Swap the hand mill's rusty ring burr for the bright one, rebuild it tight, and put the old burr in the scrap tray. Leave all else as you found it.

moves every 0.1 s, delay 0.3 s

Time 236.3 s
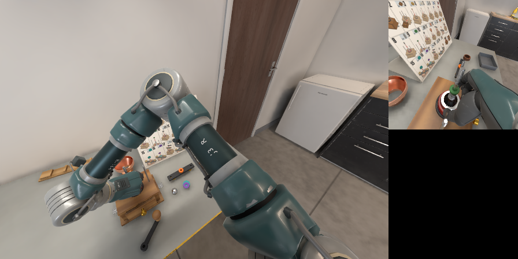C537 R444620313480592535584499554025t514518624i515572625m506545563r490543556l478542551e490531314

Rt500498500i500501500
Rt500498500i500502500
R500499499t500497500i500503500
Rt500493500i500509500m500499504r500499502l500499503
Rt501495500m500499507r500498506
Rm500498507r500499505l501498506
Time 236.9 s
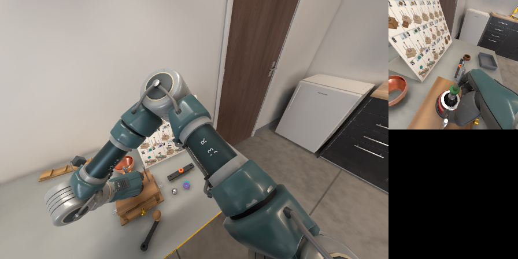C537 R444621313480592534584499554029t514515624i514575625m506545563r490543556l478542551e490531314

Ri501501500m500500506l501499503
Rm500500504r500500502l500500503
Rm500501503r500500502l500500502
R500491498r500500502e502492498
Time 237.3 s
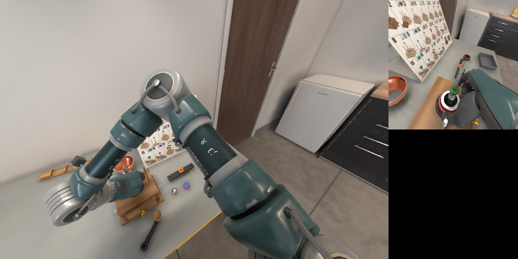C537 R444620313480592534584499554038t515510624i514583625m506543570r490541561l478540555e490531314

R500478498r500500502
R499465499r500500502l501500501
R500458500500499500500
R497455503499495499500r500499501
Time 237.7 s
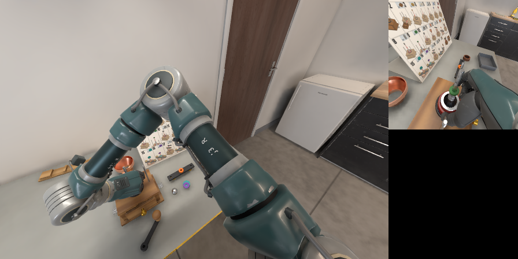C537 R444618312479592534584499554038t515510624i515583625m506544574r490541564l478540558e490530313

R493454510497487498500r500499501l500499501
R486461518495477496500
R480475526494468494500
R476497530495463492500
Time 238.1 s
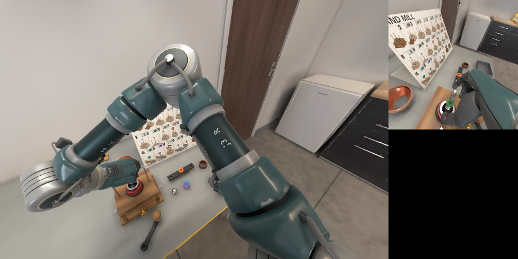C537 R443602314479592532582499558039t515510624i515583625m506544574r490541565l479540559e496521312

R473519532496460491500e514514515
R472534532496459490500e507522516
R472539531497459490500e503526515
R473539531499460490500
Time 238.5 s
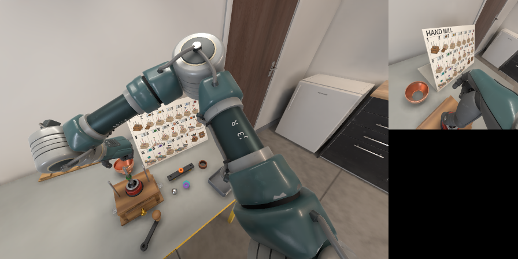C537 R435595324476596514549499587039t515510624i515583625m506544574r490540566l478539559e506517316

R472539530501460490500
R474537528502462490500
R477534524503466491500
R481527519503472494500
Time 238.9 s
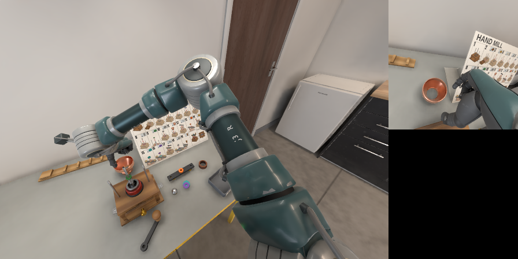C537 R425610336487599499494500600039t515510624i515583625m506544574r490540566l478539559e508526321

R486520513503479496500
R492513507502488498500
R496506501501495499500
hold
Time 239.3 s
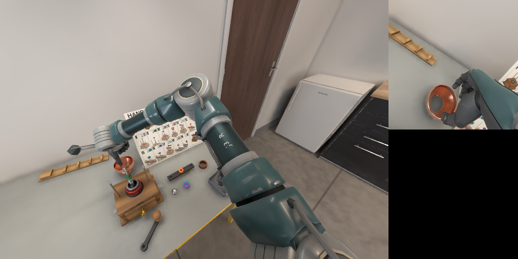C537 R416622346499600498452501588038t515510624i515583625m506544574r490540566l478539559e506537324

hold
hold
R500500499
hold
R500501499
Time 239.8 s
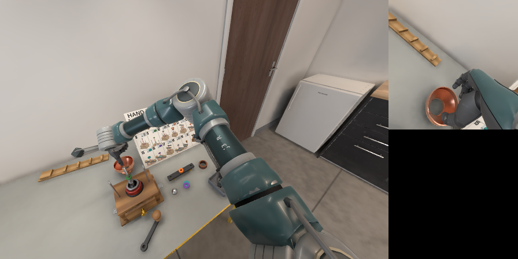C537 R415624348500600500446500584038t515510624i515583625m506544574r490540566l478539559e505540324

R499501498
hold
hold
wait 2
Rt500498501i501504501m500500505
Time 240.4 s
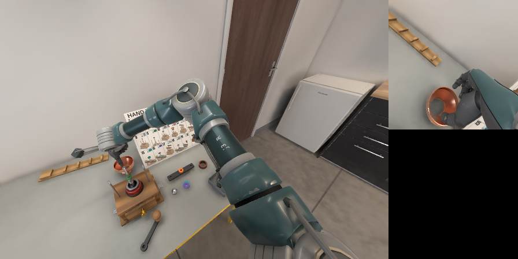C537 R415625347500600500446500584038t515510624i515583625m506544574r490540566l478539559e504540324

Rt500491501i503511501m499505523
Rt500484500i506518500m498523542
Rt500482498i506517498m498554544
Rt500487498i505511498m500552527
Rt500493498m503539508
Rm502517500
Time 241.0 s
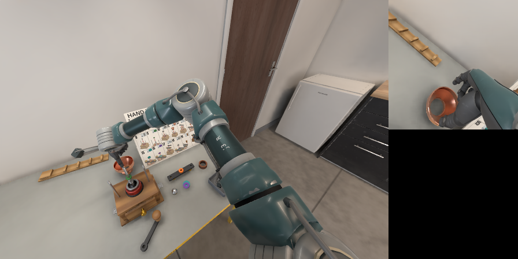C537 R415625347500600500446500584064t515498625i520599626m504555608r490540566l478539559e504540324

Ri501501500
hold
hold
hold
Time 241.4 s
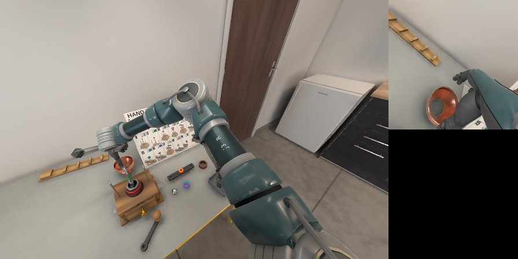C537 R415625347500600500446500584096t515488623i523606624m506605626r490540566l478539559e504540324

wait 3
R502507498
R504513497
R505517497
R503516497
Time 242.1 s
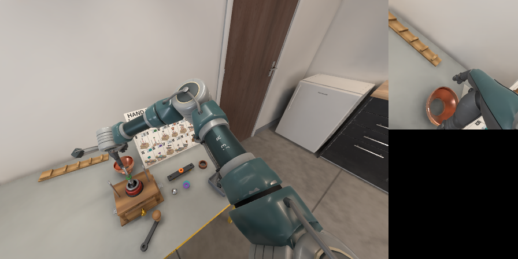C537 R415625347500600500446500584096t515488623i524605625m506606626r490540566l478539559e504540324

R501515497
R500512498
Re501509502
R500502499
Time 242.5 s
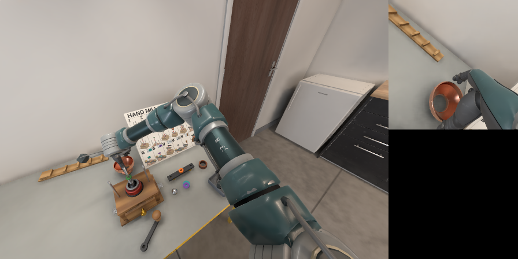C537 R416632347500600499446501584096t515488623i524605625m506606626r490540566l478539559e504543325

hold
hold
hold
hold
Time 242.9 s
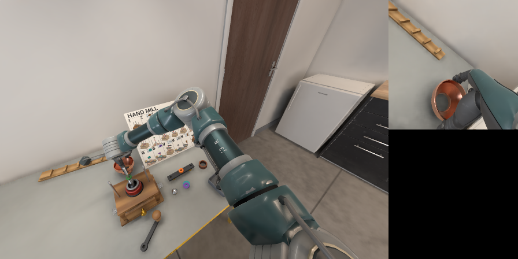C537 R416634347500600500446500584096t515488623i524605625m506606626r490540566l478539559e504546325

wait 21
Rt500510502i500495501m500496500
Ri500489501m500490500
Rt500509501i500493501m500489500
Rt500504501i500503499m500501500
Rt500513502i500501500m500501500r500500498l501501498
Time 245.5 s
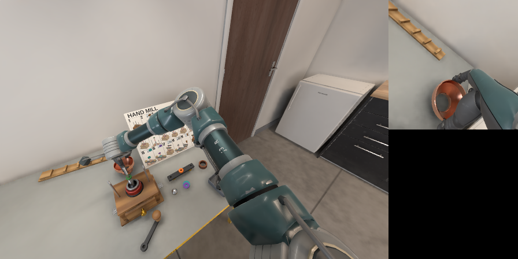C537 R416634347500600500446500584096t515490623i524603625m506605626r490540566l478539559e504546325

Rt500521503i499494502m500496501r500500497
Rt501521502i499489503m500491501l501500497
Rt501520500i499486503m500488500r500500497l501500497
Rt501519500i499485503r500500497
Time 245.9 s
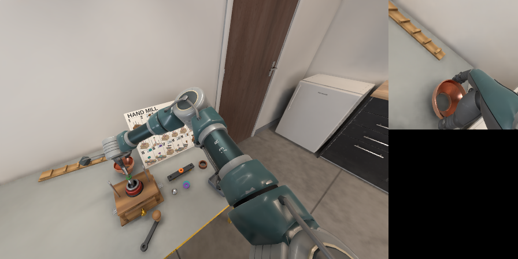C537 R416634347500600500446501584088t515498625i524601625m506601625r490540565l479539558e504546325

Rr500500497l500500498
R501496498t502521501i499488502m500491500r500500497l500500498
R501485498
R502472496i499490502r500501497l500501498
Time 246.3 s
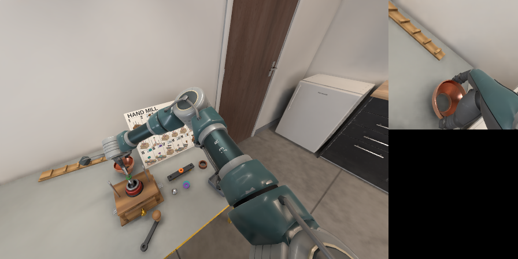C537 R416634347500600500446500584086t515498625i524599626m506599626r490540561l479540555e504546325

R506461490
R511458483
R515455479i499489502r500501499l500501499
R517455476
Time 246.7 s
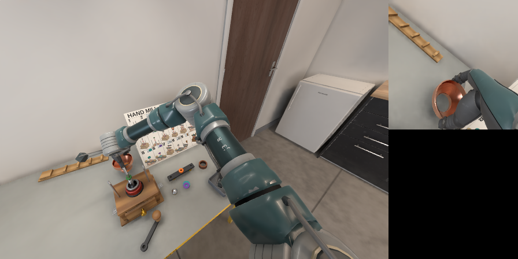C537 R417629346500600500446500584086t515498625i524599626m506599626r490540559l479540553e506543325

R517454476
R517454475r500501499l500501499e520470493
R517454475e520470491
R517454475e521472490
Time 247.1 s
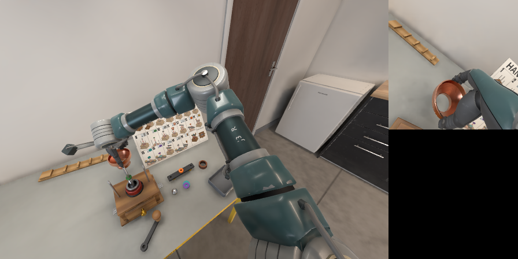C537 R423609338500600500446500584086t515498625i524599626m506599626r490541557l478541552e513531325

R517454476e521476490
R517455476e521477490
R518457476e521479489
R519465474e520482490
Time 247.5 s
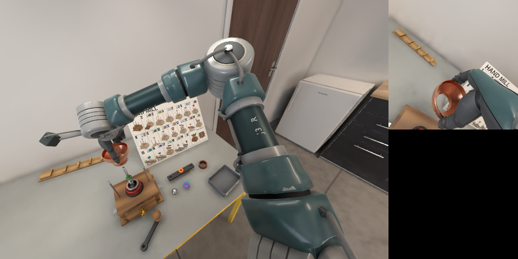C537 R430591328500600500446500584086t515498625i524599626m506599626r490542556l478542551e522519321

R522481472e519488493
R522497475e516494497
R516509482e509500500
R507512491e503502502
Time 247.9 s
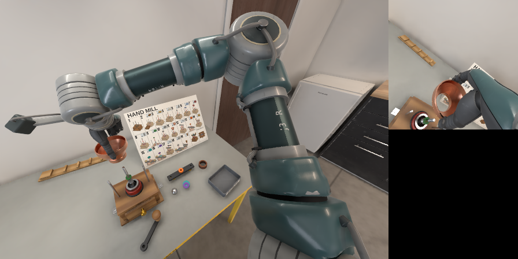C537 R438575319500600500446500584086t515498625i524599626m506599626r490542556l478542551e530510317

R502509496
hold
R500499498
hold
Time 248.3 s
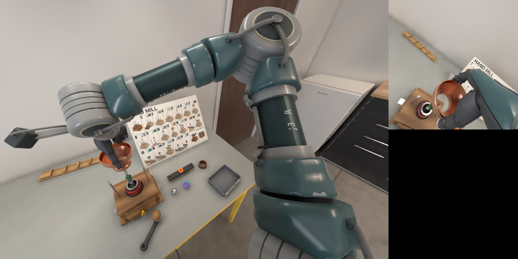C537 R443578313500600500446500584086t515498625i524599626m506599626r490542556l478542551e534509316

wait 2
R499511498499500501500
R499523498
R499537498t500521501i498489502m501491501r499501500
R499544498
